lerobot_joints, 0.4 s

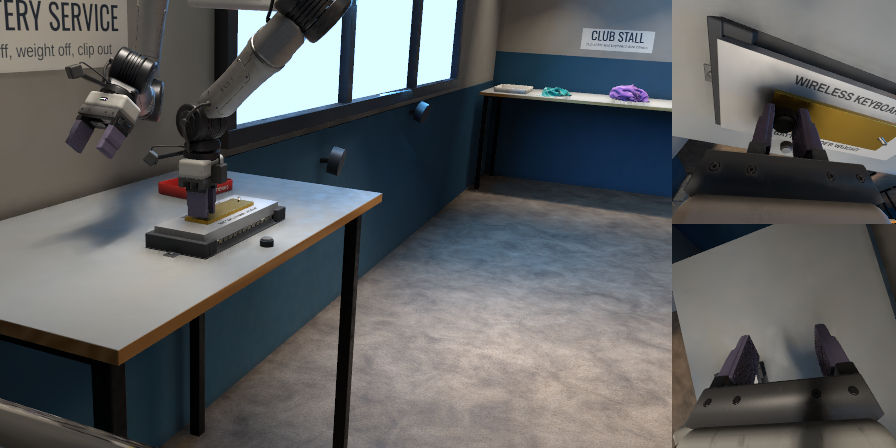R joints -2 10 -26 118 -18 -80 -141, 437 -160 192, 63 -14 -76, -22 -97 0, 70. L joints 71 5 -135 95 59 -49 -159, 334 14 68, 0 0 -100, -100 -2 0, 25. Torso joints 609. Base. Camera 1587 646 442, -93 -26 -27, -29 96 5
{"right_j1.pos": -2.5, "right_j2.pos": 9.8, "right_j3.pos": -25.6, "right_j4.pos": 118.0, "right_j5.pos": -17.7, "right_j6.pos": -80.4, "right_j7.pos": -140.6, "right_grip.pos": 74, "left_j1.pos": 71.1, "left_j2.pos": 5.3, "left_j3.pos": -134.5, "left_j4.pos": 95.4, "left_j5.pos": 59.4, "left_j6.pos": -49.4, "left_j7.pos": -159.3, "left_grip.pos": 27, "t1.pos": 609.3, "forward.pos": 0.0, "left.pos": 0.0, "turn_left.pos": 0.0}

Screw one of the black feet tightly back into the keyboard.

{"right_j1.pos": -2.4, "right_j2.pos": 9.8, "right_j3.pos": -25.6, "right_j4.pos": 118.0, "right_j5.pos": -17.7, "right_j6.pos": -80.4, "right_j7.pos": -140.6, "right_grip.pos": 74, "left_j1.pos": 71.0, "left_j2.pos": 5.3, "left_j3.pos": -134.5, "left_j4.pos": 95.2, "left_j5.pos": 59.4, "left_j6.pos": -49.3, "left_j7.pos": -159.3, "left_grip.pos": 38, "t1.pos": 609.2, "forward.pos": -0.2, "left.pos": 0.0, "turn_left.pos": 0.0}
